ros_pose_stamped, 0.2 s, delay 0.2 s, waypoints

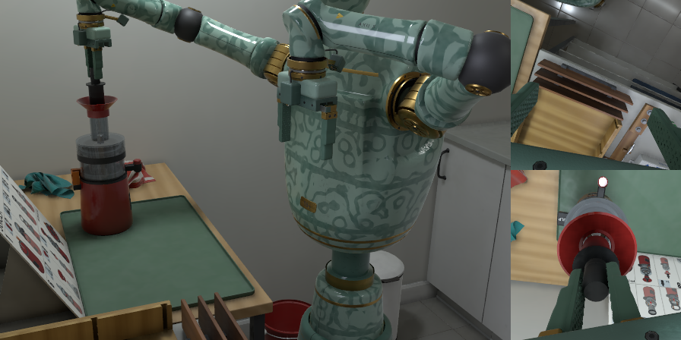R 456 -519 440, 1 1 -100, -16 99 1, 22. L 343 229 434, 0 0 -100, 0 100 0, 110. Base. Camera 1004 1070 775, -52 -78 -35, -84 55 1
right_pose: {position: {x: 0.4557, y: -0.5186, z: 0.4404}, orientation: {x: -0.080, y: 0.997, z: 0.004, w: 0.004}}
right_gripper: {position: 0.0225}
left_pose: {position: {x: 0.3435, y: 0.2291, z: 0.4335}, orientation: {x: 0.000, y: -1.000, z: 0.000, w: 0.000}}
left_gripper: {position: 0.1100}
base: {forward: 0.0000, left: 0.0000, turn_left: 0.000}

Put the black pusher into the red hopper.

right_pose: {position: {x: 0.4562, y: -0.5187, z: 0.4169}, orientation: {x: -0.079, y: 0.997, z: 0.000, w: 0.003}}
right_gripper: {position: 0.0129}
left_pose: {position: {x: 0.3439, y: 0.2293, z: 0.4338}, orientation: {x: 0.000, y: -1.000, z: 0.000, w: 0.000}}
base: {forward: 0.0001, left: 0.0001, turn_left: 0.001}
